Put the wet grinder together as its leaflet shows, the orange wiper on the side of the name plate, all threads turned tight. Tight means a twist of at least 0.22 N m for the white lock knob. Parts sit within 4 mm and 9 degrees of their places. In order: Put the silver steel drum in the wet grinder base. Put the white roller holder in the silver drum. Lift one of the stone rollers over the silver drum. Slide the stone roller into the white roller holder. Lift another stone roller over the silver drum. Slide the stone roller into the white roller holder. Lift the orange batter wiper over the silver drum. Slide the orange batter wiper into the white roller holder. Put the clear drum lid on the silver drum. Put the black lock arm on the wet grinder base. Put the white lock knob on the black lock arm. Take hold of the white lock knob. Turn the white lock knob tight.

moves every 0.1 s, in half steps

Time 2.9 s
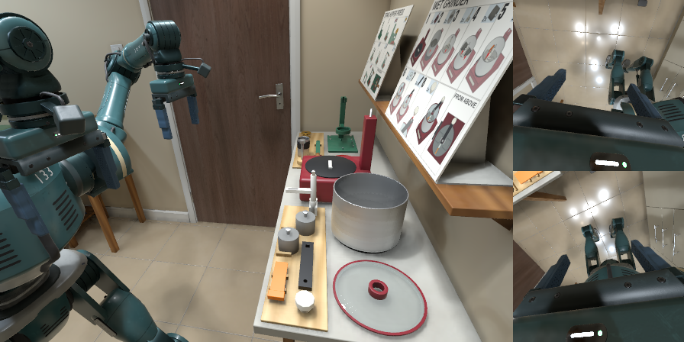C528 R430556332500600499463499407110e401514265 L448555416501600500464500407110e397520468

hold
R500496500 L500496500
R500484500e500484500 L500484500e500484500
R500468500e500468500 L500468500e500468500
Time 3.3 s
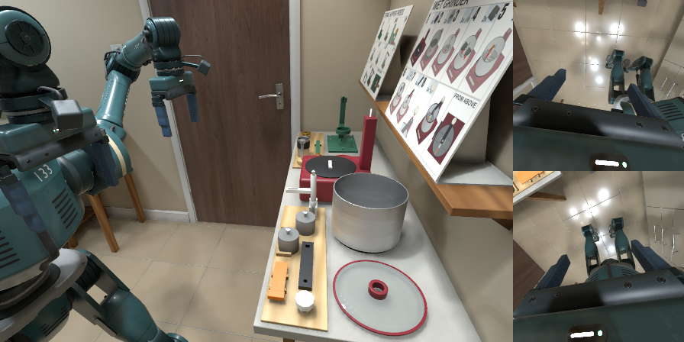C528 R430553332500600499463499407110e401513265 L448552416501600500464500407110e397518468

R500456500e500458500 L500456500e500458500
R500448500e500456502 L500448500e500454498
R500448500e500454502 L500448500e500454498
R500456500e500456502 L500456500e500456500
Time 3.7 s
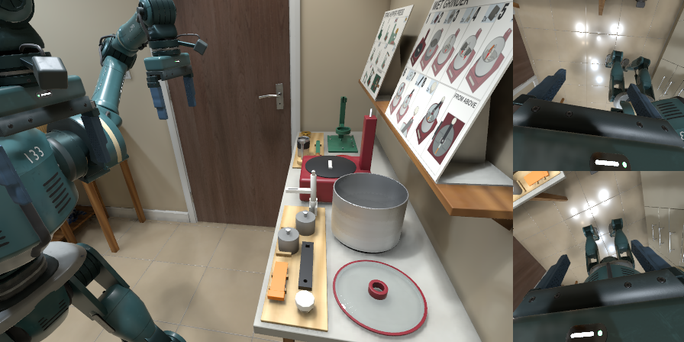C528 R430543332500600499463499407110e400504265 L448542416501600500464500407110e397509467

R500458500e500458500 L500460500e500458500
R500460500e500458500 L500460500e500458500
R500458500e500458500 L500458500e500458500
R500460500e500458500 L500460500e500460500
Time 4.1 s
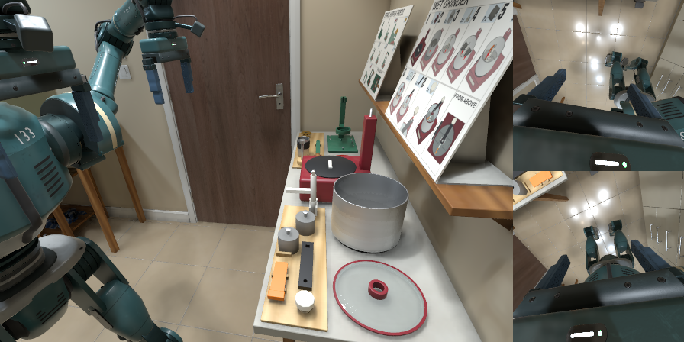C528 R430535332500600499463499407110e400495265 L448534416501600500464500407110e397500467

R500460500e500460500 L500460500e500460500
R500470500e502462498 L500468500e500464502
R500484500e503472496 L500482500e501474504
hold
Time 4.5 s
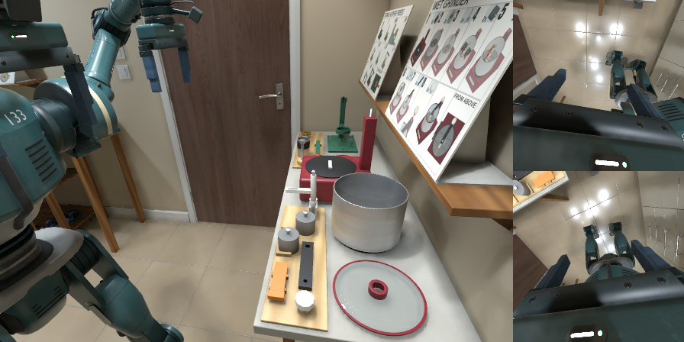C528 R430529332500600499463499407110e401487265 L448527416501600500464500407110e397492468

hold
hold
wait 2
R500498500
L500500500 B501502501
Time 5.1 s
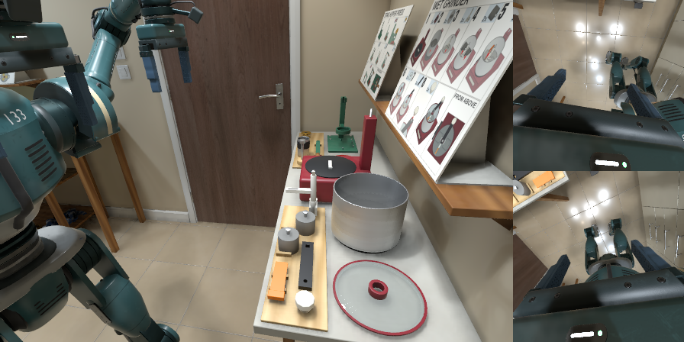C528 R430529332500600499463499407110e401487265 L448527416501600500464500407110e397492468

B502505502
B503508502
B504511503
B504513504
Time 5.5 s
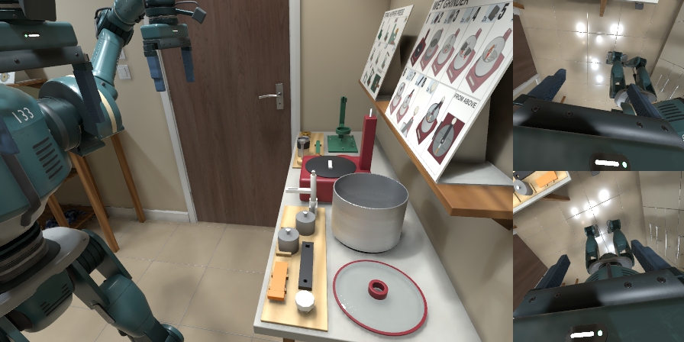C528 R432528334500600499464499407110e403487268 L450527419501600500464500407110e398492471

B505515504
B506517505
B507520506
B508522507
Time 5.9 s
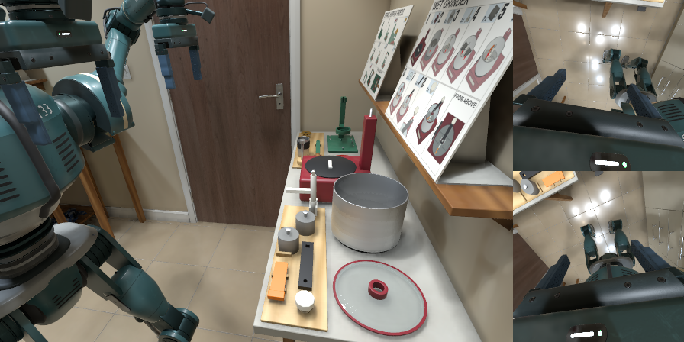C528 R437528342500600499465499406110e410487274 L454527426501600500466500406110e402492477

B508524507
B509526508
B510528508
B511530509
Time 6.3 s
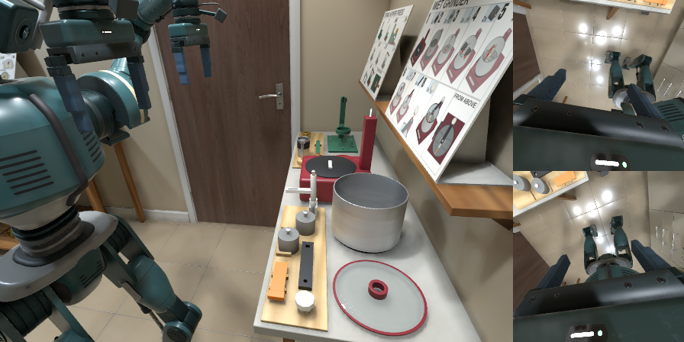C528 R444528351500600499467499406110e419487284 L459527436501600500468500405110e406492487

B511532509
B511533510
B512534510
B512536511
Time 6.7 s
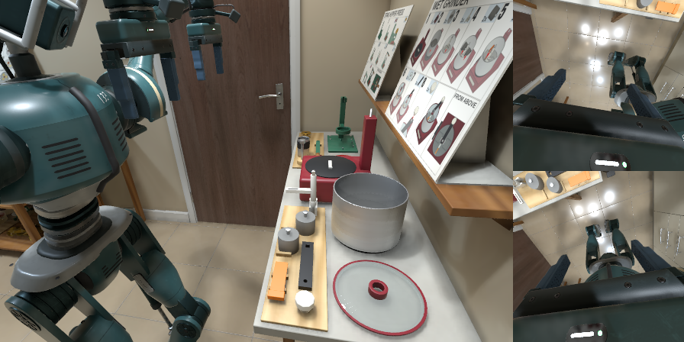C528 R455528367500600499470499405110e431487297 L467527452501600500471500404110e412492499

B513537511
B513538511
B513539511
B514540512
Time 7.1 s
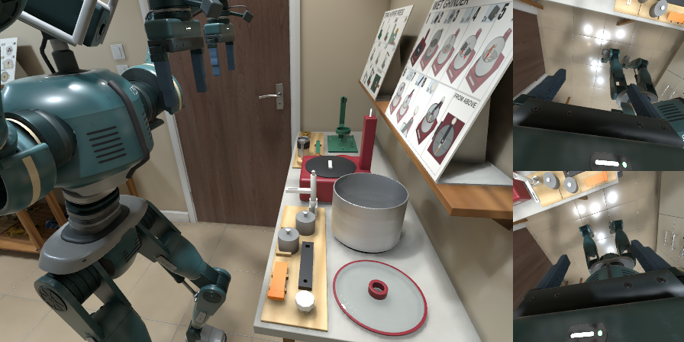C528 R466528383500600499474499404110e444487313 L475527468501600500474500403110e419492514

B514540512
B514540512
B514541512
B514541512
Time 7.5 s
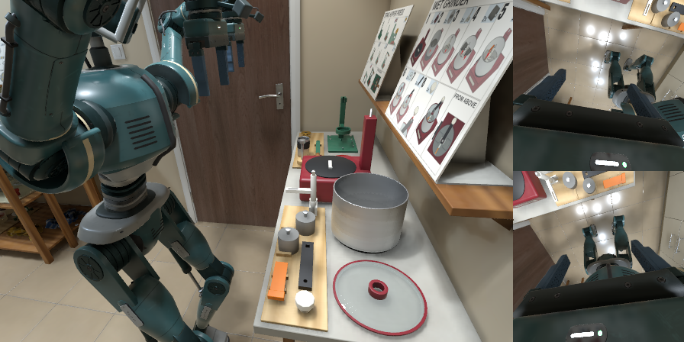C528 R477528401500600499477499403110e457487330 L483527486501600500477500403110e425492530

B514541512
B514540512
B514540512
B513539512
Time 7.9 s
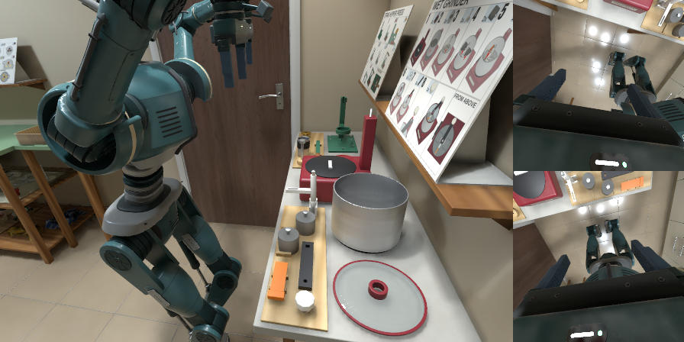C528 R487528419500600499481499402110e470487348 L490527505501600500481500402110e430492547

B513539512
B513538511
B513537511
B513536511
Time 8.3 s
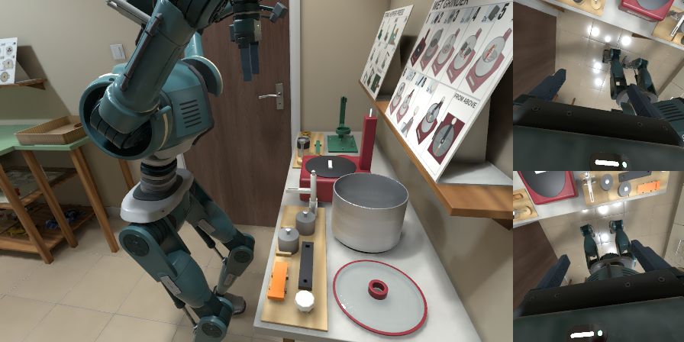C528 R496528437500600499484499401110e481487365 L496527523501600500484500401110e435492562

B512534510
B511533509
B511531509
B510530509
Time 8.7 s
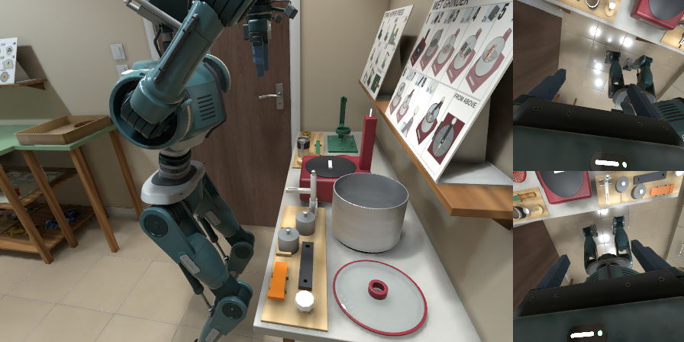C528 R503528452500600499487499401110e491487380 L501527538501600500487500401110e439492576

B510528509
B509526508
B508524507
B507522506
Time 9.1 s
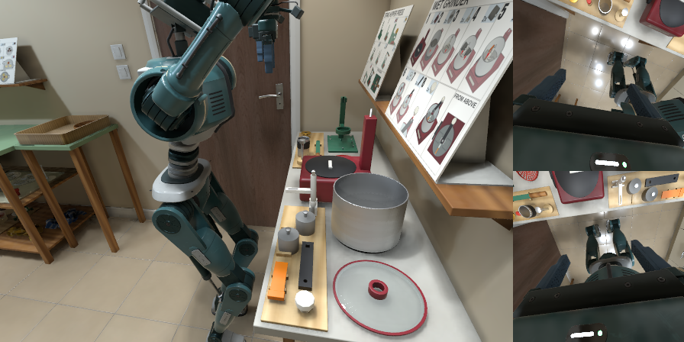C528 R509528464500600499489499401110e498487392 L504527550501600500490500401110e441492587

B507519506
B507517505
B506515504
B504513504
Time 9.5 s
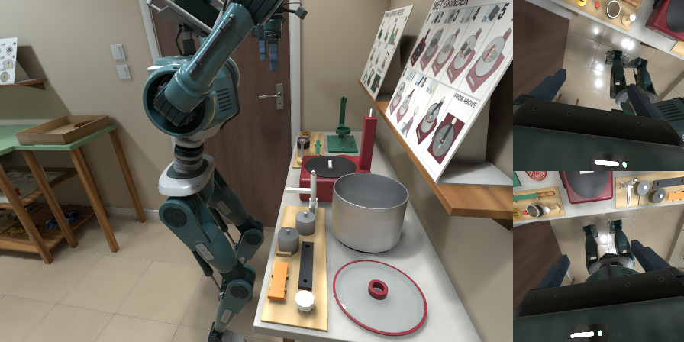C528 R512528472500600499491499400110e503487400 L506527558501600500491500400110e443492594

B503510503
B502507502
B502505501
hold
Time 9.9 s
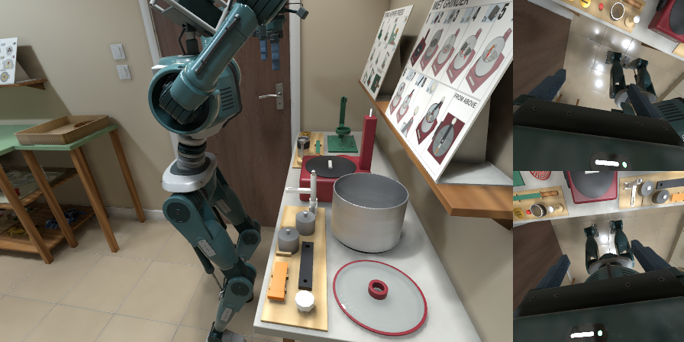C528 R514528477500600499491499400110e505487404 L507527562501600500492500400110e443492597

hold
hold
hold
E489502
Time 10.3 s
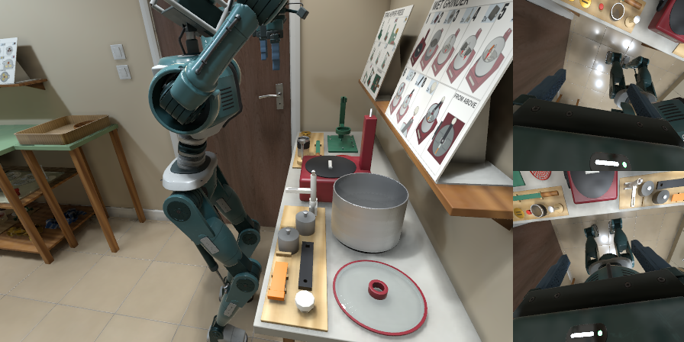C528 R514528477500600499491499400110e505487404 L507527562501600500492500400110e444492597

E464506
E430512
E397518
E374523
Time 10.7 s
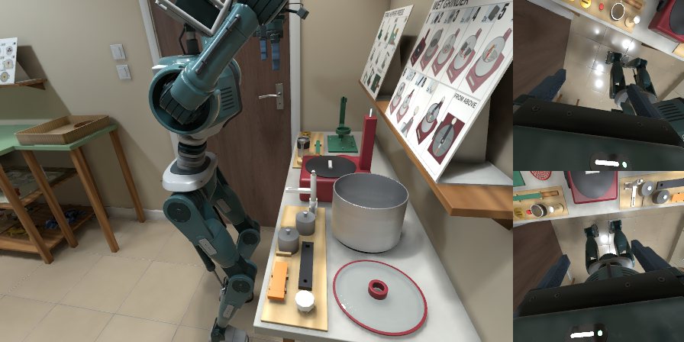C528 R514528477500600499491499400110e505487404 L507527562501600500492500400110e444492597

E364525
E368524
E388520
E421514
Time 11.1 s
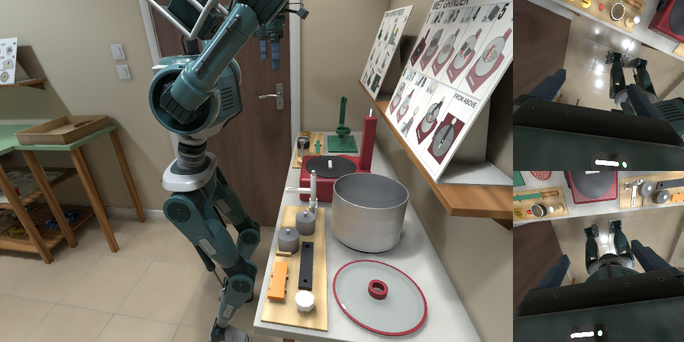C528 R514528477500600499491499400110e505487404 L507527562501600500492500400110e444492597

hold
hold
hold
hold
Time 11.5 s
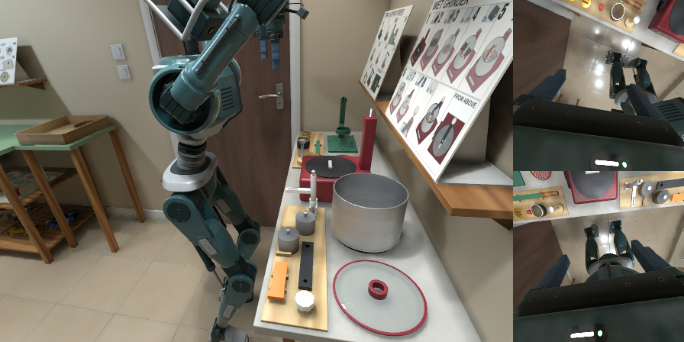C528 R514528477500600499491499400110e505487404 L507527562501600500492500400110e444492597

hold
hold
hold
R512516485500500500494
R526534467500502500483
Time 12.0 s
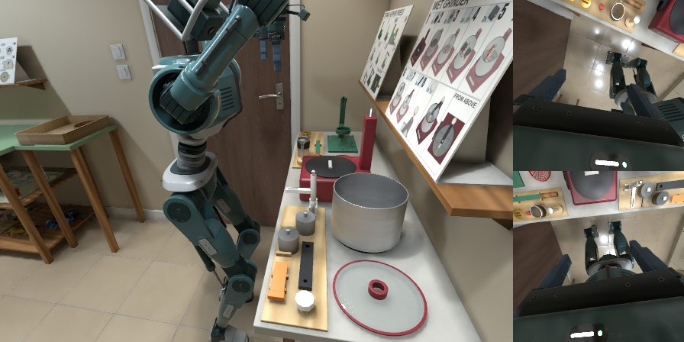C528 R515531475500600499491499400100e505488403 L507527563501600500492500400110e444492597

R540552446
R550564435500504500485
R557572427
R560576423500504500484e499550436
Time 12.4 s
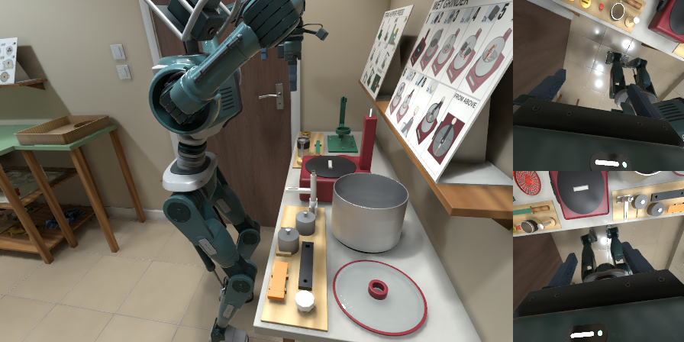C528 R526545461500600500489500401076e508497391 L507527563501600500492500400110e444492597

R561578420e494548440
R559576421499504498484
R559576421
R561578420500504500484
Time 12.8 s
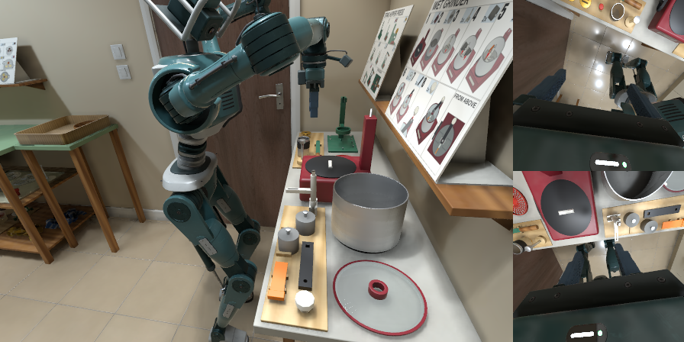C528 R539561444500600500486500401051e506508378 L507527563501600500492500400110e444492597

R561578420500504500500
R560578423499504498489
R560576423499504498500
R561576420499504498500e492536479
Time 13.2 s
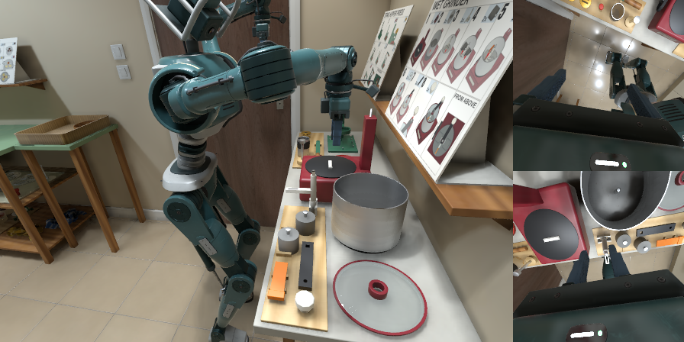C528 R551576430500600500484500401036e504520371 L507527562501600500492500400110e444492597

R561576420
R558574424500504500500
R553570428
R548564435499504498500
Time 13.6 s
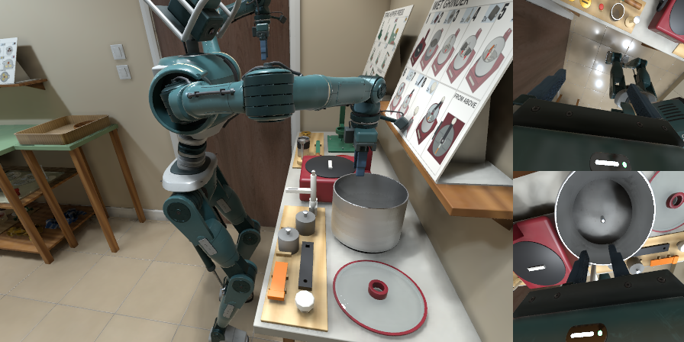C528 R564593411499600501481500402036e504527368 L507527562501600500492500400110e444492597

R538548452
R527530469
R514514484
hold
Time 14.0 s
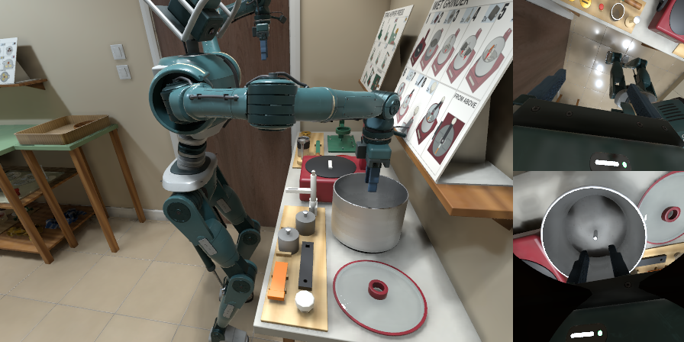C528 R569599405500600500480500402036e505532369 L507527562501600500492500400110e444492597

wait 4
R501500502
hold
R501500502
hold
hold
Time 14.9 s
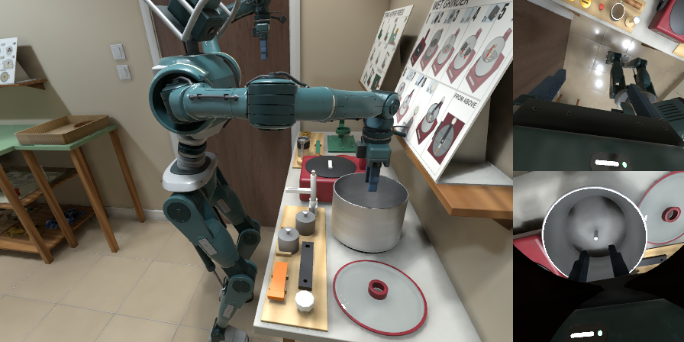C528 R569599406500600500480500402036e505532369 L507527562501600500492500400110e444492597

R501526506
R504554512501502502500
R502578508
R501586502e513532512
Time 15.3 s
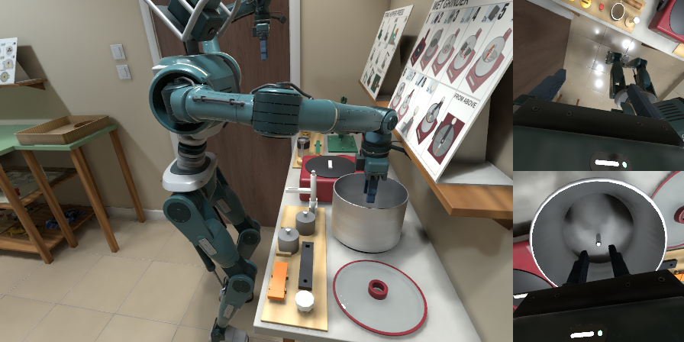C528 R570609407499600501479501402036e507536371 L507527563501600500492500400110e444492597

R499588498
R500578500
R500564500
R500544500
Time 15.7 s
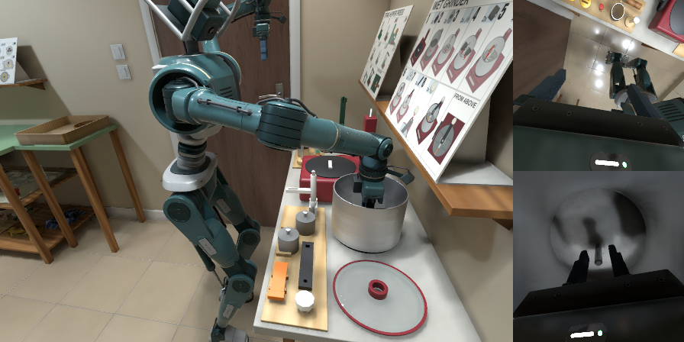C528 R570627407499600501479501402036e510543373 L507527562501600500492500400110e444492597

R500522500
hold
hold
R500498500500500500464
hold
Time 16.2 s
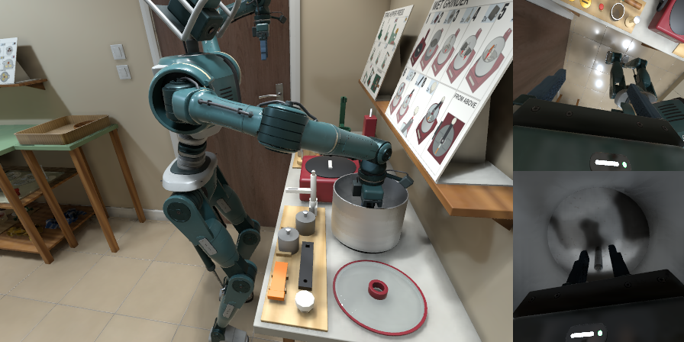C528 R570629407499600501479501402035e510545374 L507527563501600500492500400110e444492597

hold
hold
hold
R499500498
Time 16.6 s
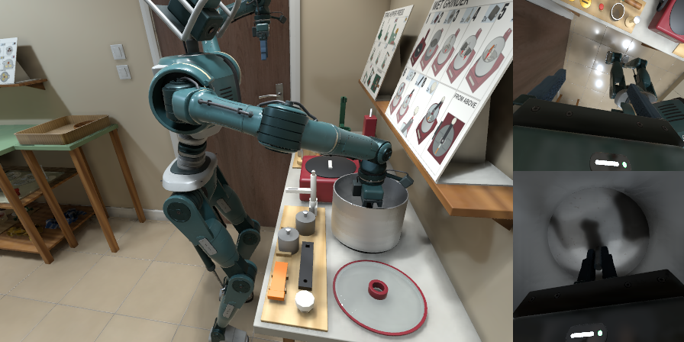C528 R570629407499600501479501402012e510545374 L507527563501600500492500400110e444492597

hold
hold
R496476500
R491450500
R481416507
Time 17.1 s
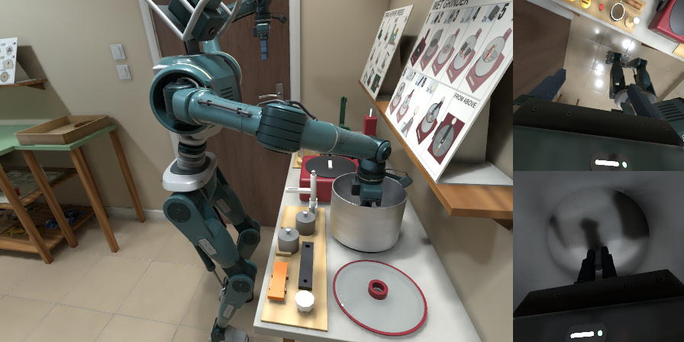C528 R569626407498600500479500402013e509543372 L508527562501600500492500400110e444492597

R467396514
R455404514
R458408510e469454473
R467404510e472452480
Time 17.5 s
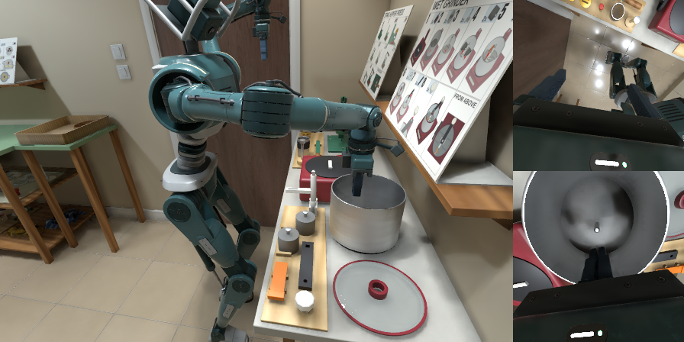C528 R561605409500600500479500402000e502533366 L507527562501600500492500400110e444492597

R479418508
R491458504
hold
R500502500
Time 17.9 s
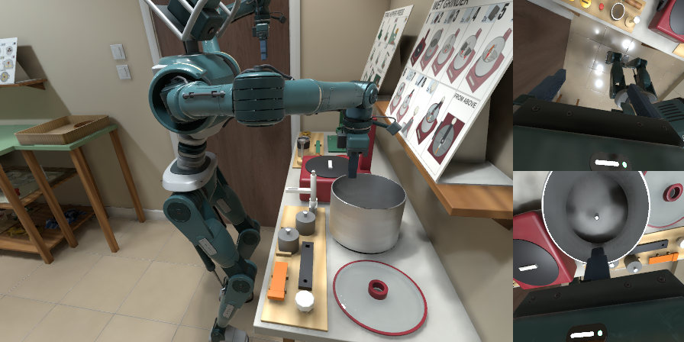C528 R558594410500600500479500402000e500528364 L507527563501600500492500400110e444492597

R507502496500500500529
R527512491
R544520485499500498535
R549522482
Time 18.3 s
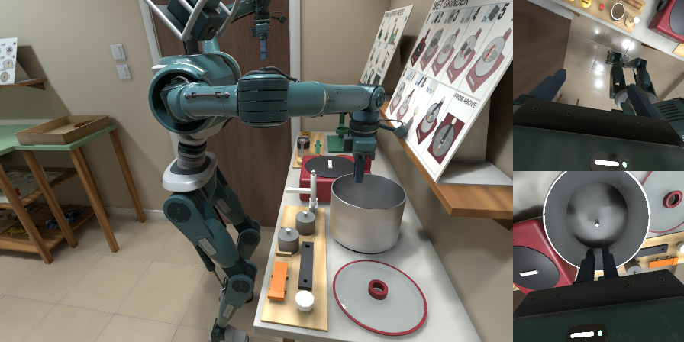C528 R563596408500600500479500402019e502529366 L507527563501600500492500400110e444492597

R540518486
R521510494
hold
hold
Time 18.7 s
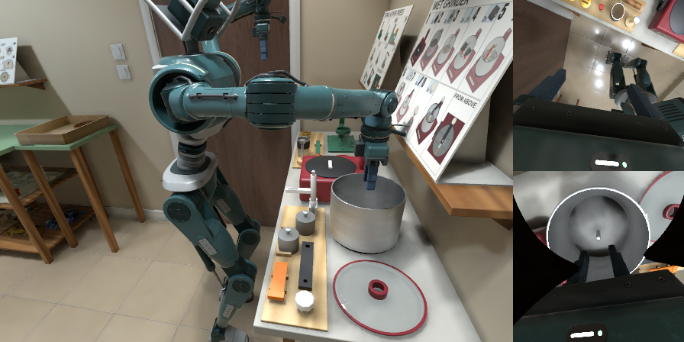C528 R568599407500600500479500402036e505531369 L507527563501600500492500400110e444492597

R500518500500500500500
R498540501
R498560501
R499570498
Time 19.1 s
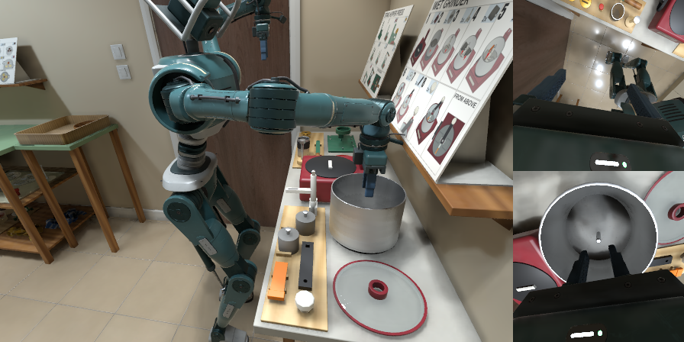C528 R568606407500600500479500402036e506534369 L507527562501600500492500400110e444492597

R499576498
R498574501
R500566500e510524511
R500556500
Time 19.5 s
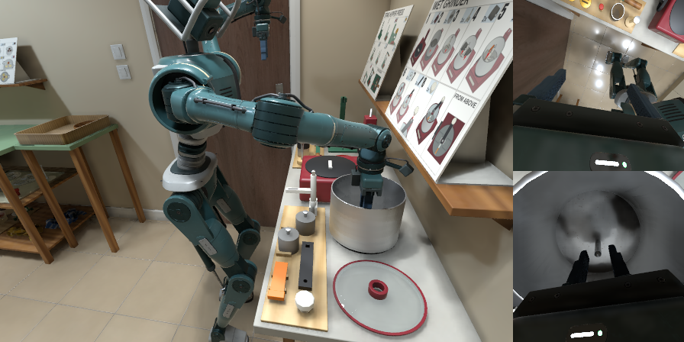C528 R568622407500600500479500402036e508541371 L507527562501600500492500400110e444492597

R500542500
R500532500
R500516500
hold
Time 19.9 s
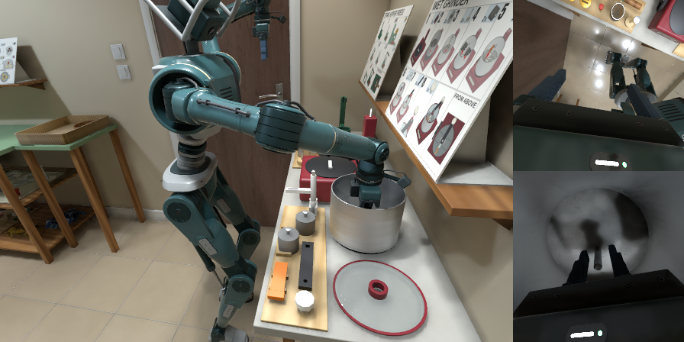C528 R568629407500600501479500402036e509544372 L507527562501600500492500400110e444492597

R500500500
R499500498500500500464
hold
R500500500
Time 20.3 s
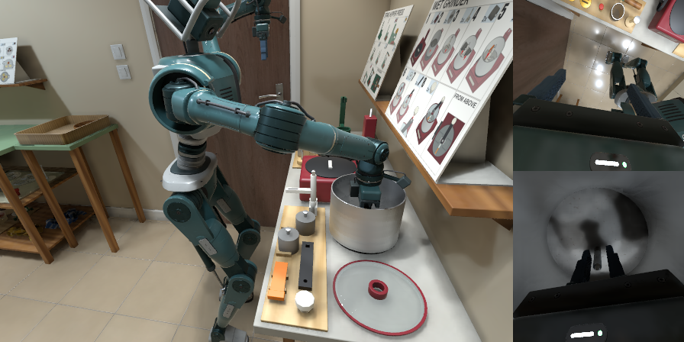C528 R568629407500600501479501402023e509544372 L507527562501600500492500400110e444492597

hold
R500500500
hold
hold
hold
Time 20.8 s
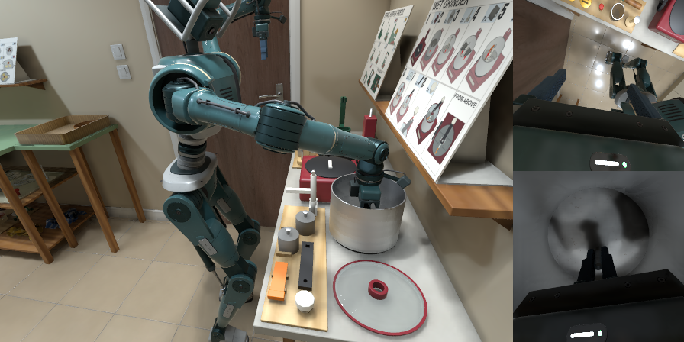C528 R568629407500600501479501402012e509544372 L507527563501600500492500400110e444492597

R497476499
R491450500
R482414505
R472392512
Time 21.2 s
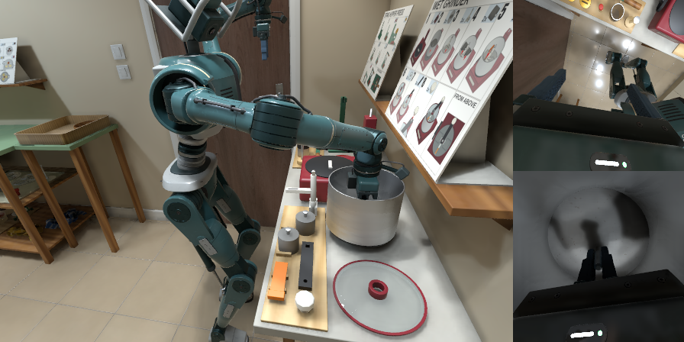C528 R565619407499600500479500402012e506541369 L508527562501600500492500400110e444492597

R465376515
R466378513502500499500
R476380514e477450485
R484384517e487450496
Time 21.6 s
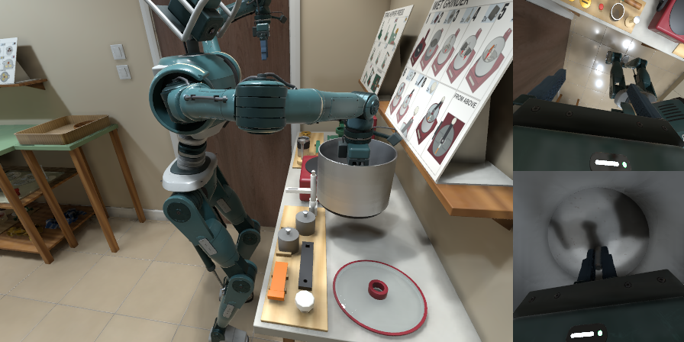C528 R558597409499600500479500402012e500531364 L508527562501600500492500400110e444492597

R494388532e499454507
R496402549e511462517
R496432576e527470531
R492460596e537476542
